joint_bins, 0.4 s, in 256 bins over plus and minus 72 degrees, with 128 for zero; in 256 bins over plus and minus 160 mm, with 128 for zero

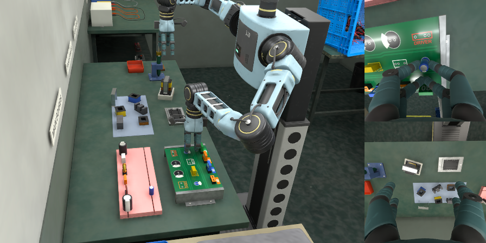R joints 116 85 -104 127 -81 98 133, 360 -323 277, 0 0 -100, 0 100 0, 112, tips 19 -66 131, 19 66 131, -19 66 131, -19 -66 131. L joints 45 48 -76 126 -128 94 -23, 331 146 62, 3 7 -100, -13 -99 -7, 9, tips 19 11 129, 19 -14 130, -19 -7 129, -19 3 129. Torso joints 745. Base. Camera 596 1181 826, -18 -83 -52, -98 19 4

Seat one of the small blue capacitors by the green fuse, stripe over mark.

128 128 128 128 128 128 128 255 128 128 128 128 128 128 128 128 128 128 128 128 127 128 127 126 127 126 128 0 128 128 128 128 128 128 128 128 128 128 128 128 128 128 128 128
